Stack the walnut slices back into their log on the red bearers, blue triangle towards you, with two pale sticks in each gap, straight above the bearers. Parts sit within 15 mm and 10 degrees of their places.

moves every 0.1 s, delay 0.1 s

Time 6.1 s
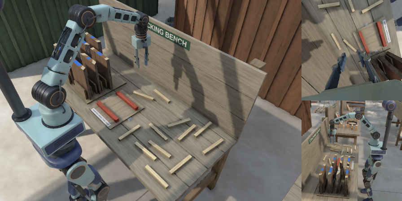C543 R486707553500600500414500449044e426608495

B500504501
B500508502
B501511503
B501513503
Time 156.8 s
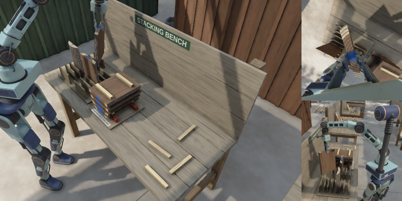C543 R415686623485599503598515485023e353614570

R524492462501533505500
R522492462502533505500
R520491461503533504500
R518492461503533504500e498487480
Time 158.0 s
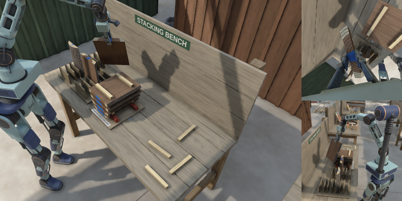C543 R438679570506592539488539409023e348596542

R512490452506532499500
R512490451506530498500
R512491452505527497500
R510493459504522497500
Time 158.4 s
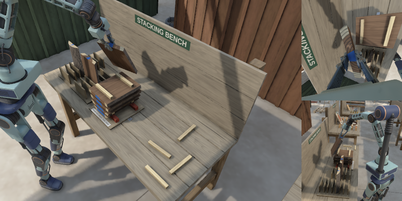C543 R443676549528589537449546428023e341591535

R506495471503515498500
R504497484502509499500
R501498494
hold
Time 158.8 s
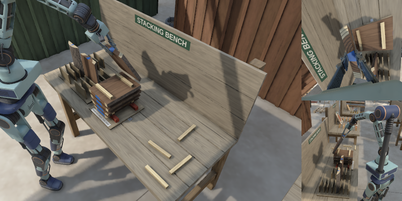C543 R446675537536588532435548441023e338589533

R499497500502500498500
hold
R499497500502500498500
hold
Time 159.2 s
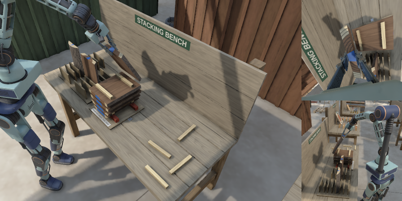C543 R446675537536587533436549442023e338589532

hold
R497506497502500497500
R495515494504500496500
R492518491505500496500
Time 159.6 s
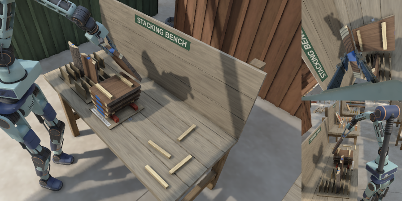C543 R446678537539586534437552442023e338589532

R489515489505500495500
R486513488506500494500
R483514486507500493500
R481517483508500492500
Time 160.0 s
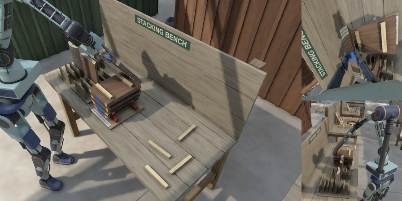C543 R441686532545579541442561447023e336588528

R479519482509499491500e503501490
R477523481511499490500e514505490
R478528482511499489500e525510486
R480530483511500489500
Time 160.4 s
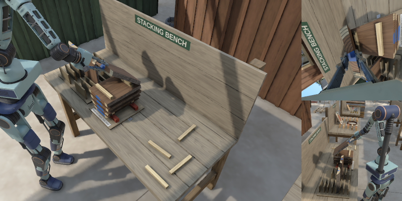C543 R432696524557563552454578458023e338589522

R482532484511500490500
R485532486511499490500
R487532488511499489500
R489533491511500489500
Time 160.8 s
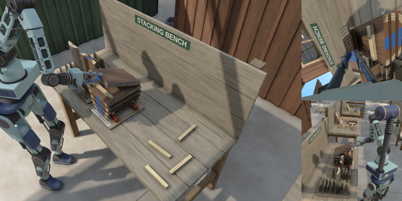C543 R425710517568540562470592473023e358600511

R490534492511500489500
R492532493511500489500
R494528495509500491500e520559461
R496522497507500493500e507545464
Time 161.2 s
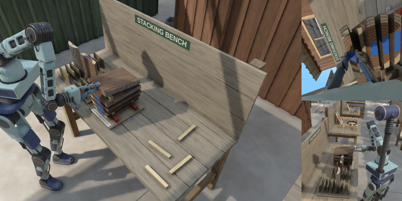C543 R421724514573514566489599491023e376626493

R497516498505500495500e498534468
R498512499503500497500e495524476
R498508500502500499500e496516485
R499503500500500500500e497509492
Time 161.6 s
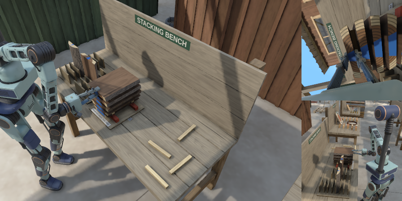C543 R420731513574501567499600500023e378643478

Re499503497
hold
hold
R499502500500500499510
R499502500500500499508
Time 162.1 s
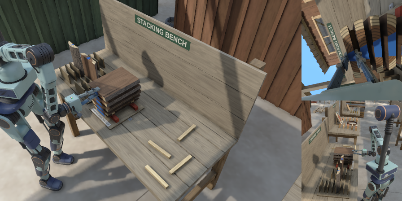C543 R420731513574501567499600500023e377644476

R500501500500500500500
hold
R499500500
R493500494e493500490
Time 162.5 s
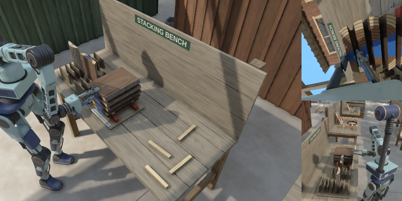C543 R420732513574500567500600500031e377645476

R486500488e485499479
R481500482e478498471
R482500481e480497475
R491500482498500503500e487493488
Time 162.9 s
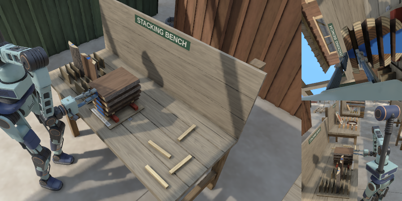C543 R415732508574500567500600500031e371645468

R501500486496499504500
R504499492497499503500
hold
hold
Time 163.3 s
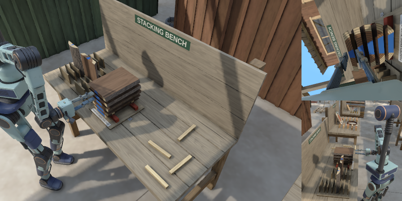C543 R413732502574505567496600497031e368641466

hold
B502498500
B507494500
B514489500
B522483500
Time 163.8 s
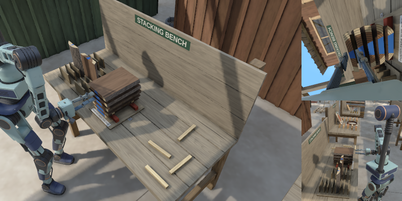C543 R414732501574505567496600497031e369641465

B529477500
B534472500
B539469500
B542467500
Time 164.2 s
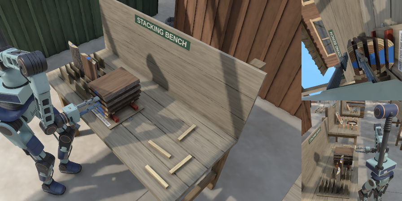C543 R424732490574505567496600497031e379641453

B544465500
B544465500
B542466500
B540468500
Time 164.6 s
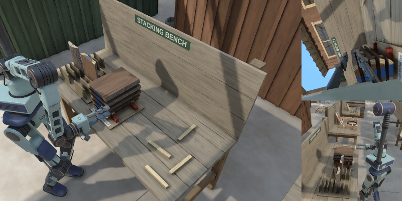C543 R441732472574505567496600497031e395641435

B536471500
B532475500
B526479500
B520484500
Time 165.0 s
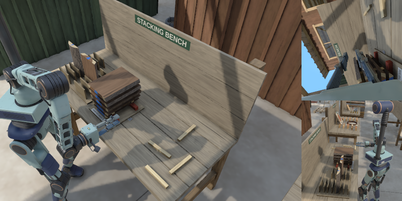C543 R455732456574505567496600497031e410641420

B512490500
hold
hold
hold
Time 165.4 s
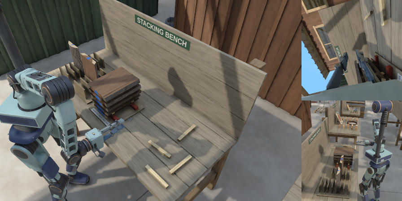C543 R460732450574505567496600497031e415641414

hold
hold
hold
R507500493496500504510
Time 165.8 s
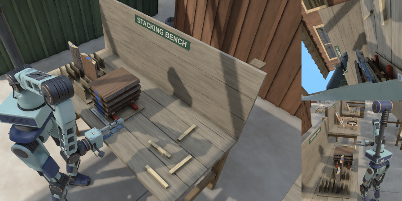C543 R460732451574505567496600497031e414641414

R516501485492500509500
R527506485487498514500
R537510488483496518500
R542513493480495520500
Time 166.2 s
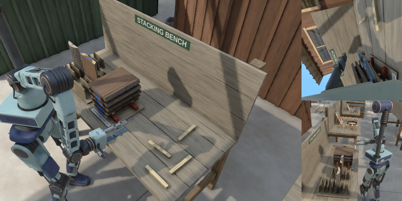C543 R466733446571522567484598485041e415632421

R543515497477495521500
R543517500476496522500
R540518502476498522500e517493557
R539521503476499521500e520505559
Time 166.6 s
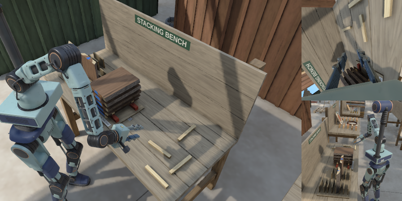C543 R485740444552562559458578454041e420622442

R538525505475500521500
R534530506476501520500
R531533507476500520500
R525536509478500518500
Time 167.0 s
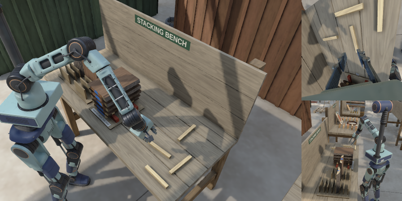C543 R502750446526591531439540432041e430630466

R520537510481501515500
R513532507486501511500
R507523504491500507500
R503512502496500503500
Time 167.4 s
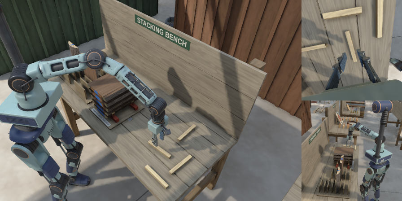C543 R511764449503600505434505425041e438654480

hold
hold
R499500500500500500500
hold
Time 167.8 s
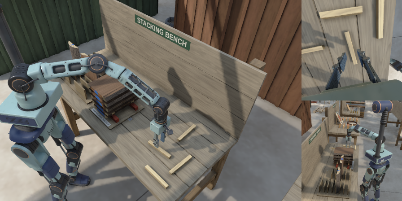C543 R512767450500600501434501425041e439659481

R500502500
R500511500
R501521500
R501527501
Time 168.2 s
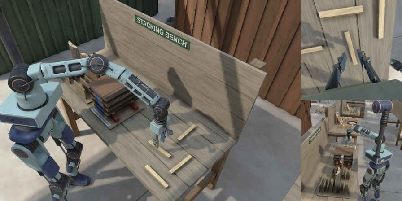C543 R512769450500600501434500425041e439660481

R501525500
R500521500
R500516500
R500509500
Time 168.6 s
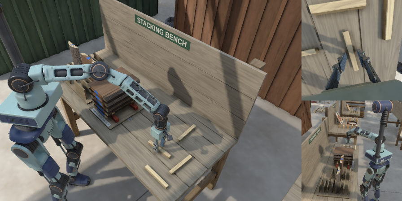C543 R512779450500600501434500425041e440668478

Re499504504
hold
hold
R500500500500501500460
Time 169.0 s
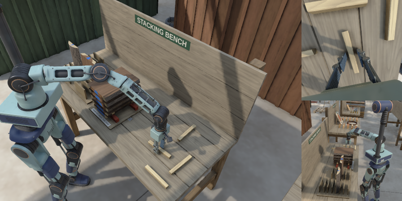C543 R512782450500600501434500425041e440671479

R500500500500501500460
hold
hold
hold
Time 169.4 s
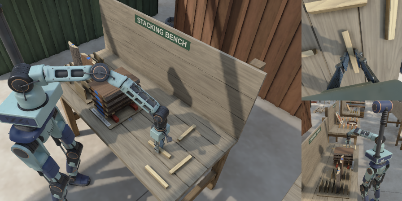C543 R512782450500600501433500426020e440671479

hold
R500498500
R500488501500499500500
R498478503500497500500
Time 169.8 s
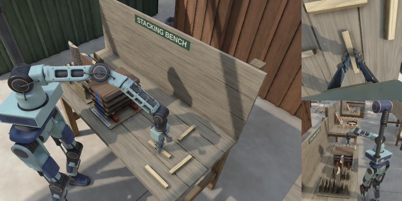C543 R512782450500600501433500426019e440670479

R493472512499490500500
R488471522499482500500
R484467529499476501500
R481464532500471501500
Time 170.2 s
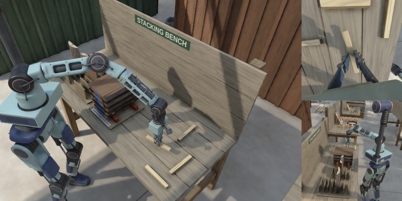C543 R509770455501600500445501416019e438658486

R481462534500468501500
R481462535500465501500
R482465533499465501500e479464518
R482466533500465501500e478467516
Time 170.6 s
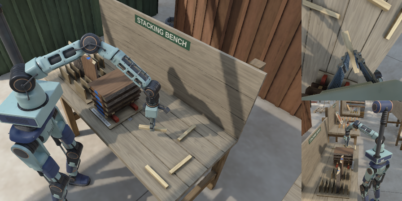C543 R501754470501600500490500401019e430638495

R482467531500466501500
R483467531500466501500
R483468531499466501500
R483469531499465500500
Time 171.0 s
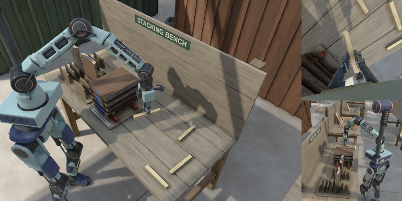C543 R493739484501600500542500409019e420623501

R483470532500465500500
R483470531500466501500
R483472532500466501500e479481503
R481474534500466501500
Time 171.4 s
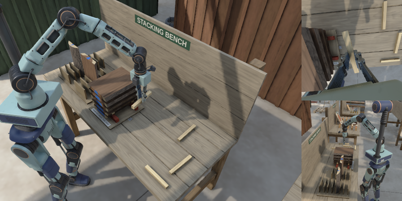C543 R486726498501600500583499444019e409611502

R480477537500465500500
R479482539500466500500
R477488542500466501500
R475493545500466501500
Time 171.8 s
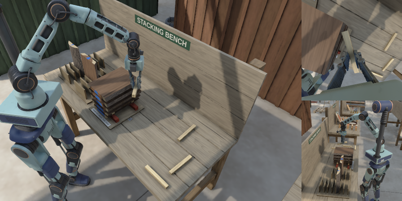C543 R477716514501600500600499494019e400604502

R473499548500466500500
R473503547500468500500e487498512
R474504545500471500500
R477506540500475500500
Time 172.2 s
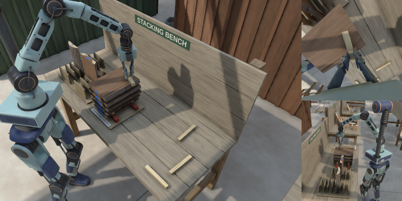C543 R466715534500600500590500544019e394601506

R484510529501483500500
R491513517501491500500
R496514508501496501500
R499512502
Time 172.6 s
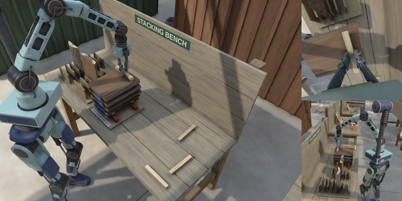C543 R458719548500600500575500567019e393603510

hold
R500501499
R500500500
hold
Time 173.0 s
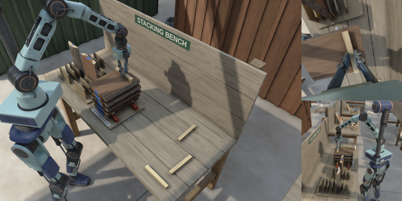C543 R458722548500600501574500567019e394604511

hold
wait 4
R500500501500500499523
hold
hold
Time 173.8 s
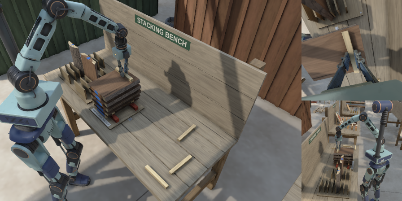C543 R458722548500600501574500567020e394604511

hold
hold
hold
R500493499
